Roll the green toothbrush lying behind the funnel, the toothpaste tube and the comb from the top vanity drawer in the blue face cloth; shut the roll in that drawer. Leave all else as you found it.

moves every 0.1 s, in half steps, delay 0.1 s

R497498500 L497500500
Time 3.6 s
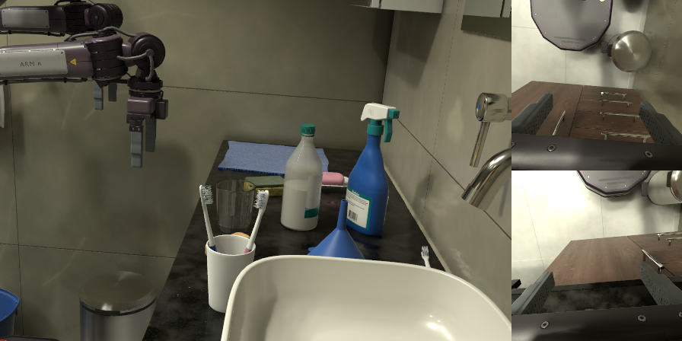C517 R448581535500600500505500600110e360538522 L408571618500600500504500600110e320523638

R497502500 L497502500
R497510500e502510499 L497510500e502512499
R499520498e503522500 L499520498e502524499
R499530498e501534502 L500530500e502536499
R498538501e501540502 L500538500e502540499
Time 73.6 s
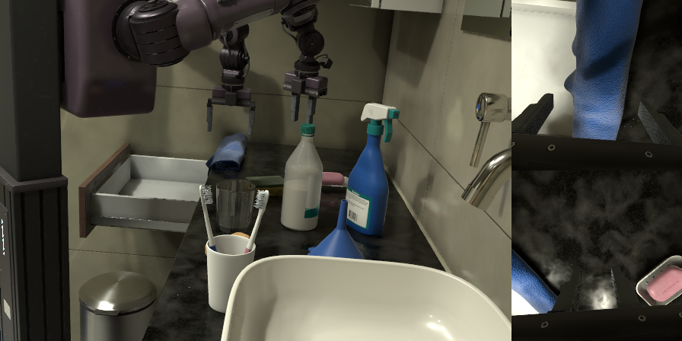C517 R537578635501600508579505439036e519492558 L488595664500600501600500496108e419501679

hold
L495524496
L492552496497502500500
L495564496
L497560500
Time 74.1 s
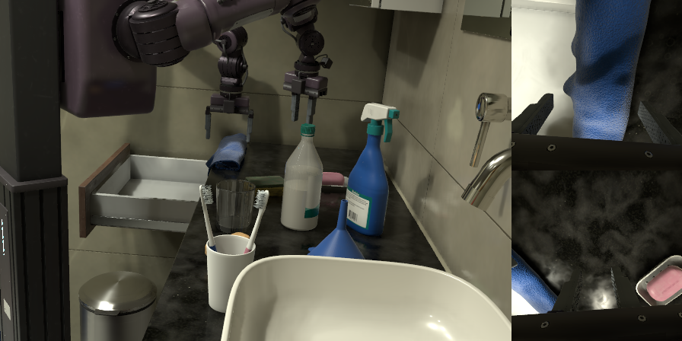C517 R537578635501600509579505439036e519492558 L487602663500600499600500496108e420504680

L499546498
L498528497502500499495e509510496
L492512499
L487502499
L489498498
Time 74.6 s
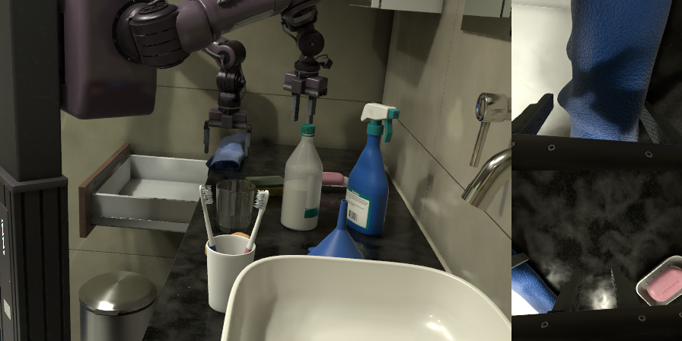C517 R537578635501600509579505439036e519493558 L486612663500600500600500495103e421509679

L494498499500500500495
hold
L499498498500500500495
hold
L498498497500500500495
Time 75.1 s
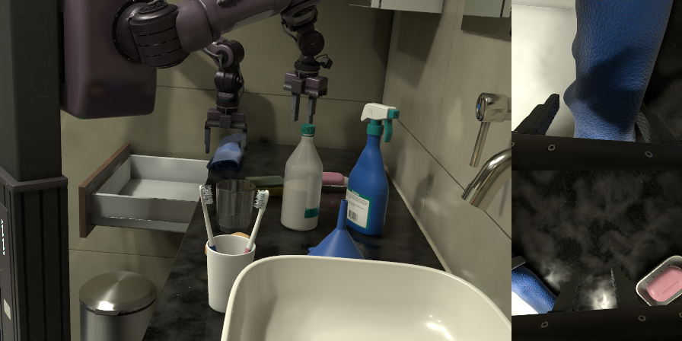C517 R537578635501600508579505439036e519493558 L485611664500600500600500495093e420509680

hold
L499500498500500500495
hold
L499498498500500500495
hold
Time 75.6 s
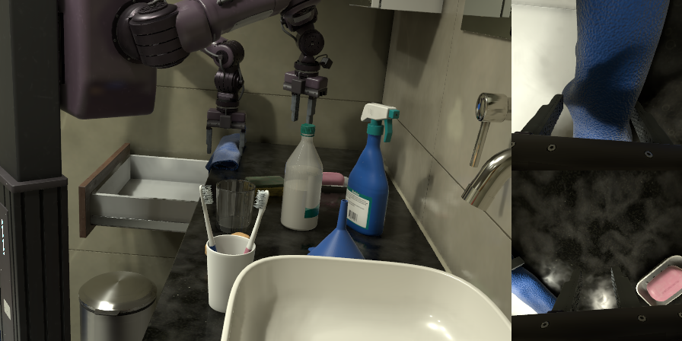C517 R537578635501600508579505439036e519493558 L485612664500600500600499495078e420509680

L498498497500500500495
hold
L499498498500500500495
hold
L499500498500500500495
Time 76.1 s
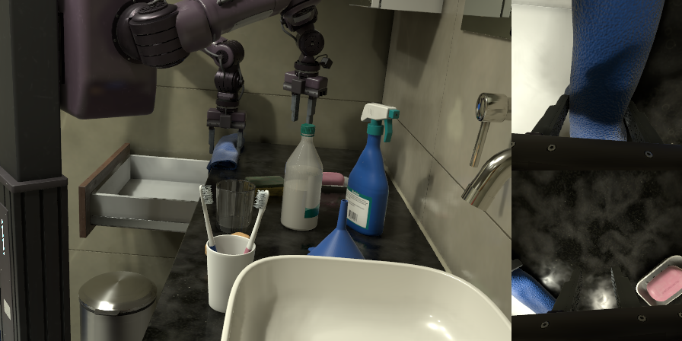C517 R537578635501600508579505439036e519493558 L485611663500600500600500495068e420509680

hold
L499498498500500500495
hold
L497498500500500500495
hold
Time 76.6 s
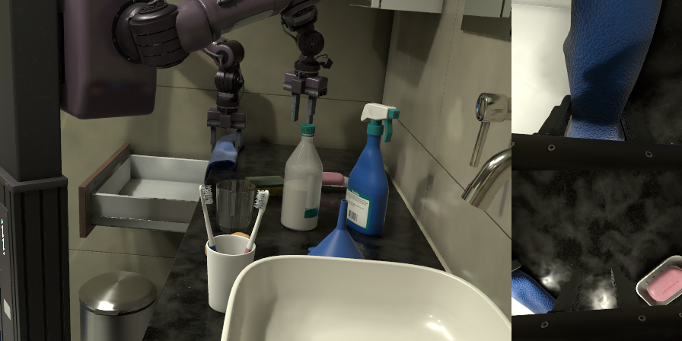C517 R537578635501600508579505439036e519493558 L485611663500600499600500495054e420509680

L499498498500500500495
hold
L500498497502500499495
hold
L503500498500500500495
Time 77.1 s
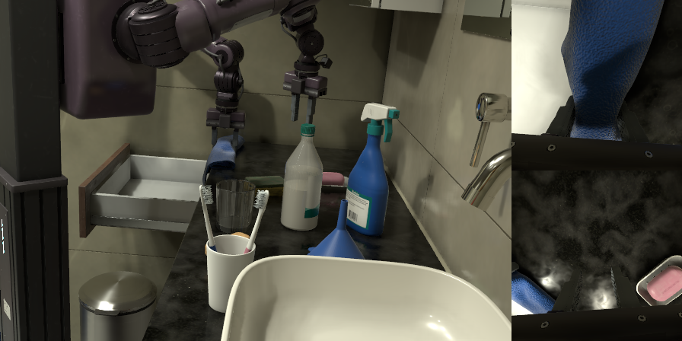C517 R537578635501600508579505439036e519493558 L484611664500600500600500495047e420509680

hold
L502500496500500500495
L503500498500500497500
L503500498
hold
